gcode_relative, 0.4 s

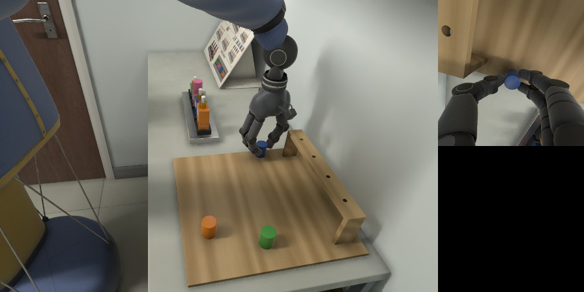R 829 55 46, 0 0 -100, -85 -53 0, 25, tips 0 -24 177, 15 23 178, -15 24 178. Base. Camera 739 -586 531, -4 78 -62, 99 9 5

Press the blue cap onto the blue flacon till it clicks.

G91 G1 X0.4 Y0.2 Z-0.1 A0.0 B0.0 C0.0 S12.1
M100 (thumb) 0.0 8.7 -3.6
M100 (index) 0.0 -5.9 -2.1
M100 (middle) 0.0 -5.5 -2.6
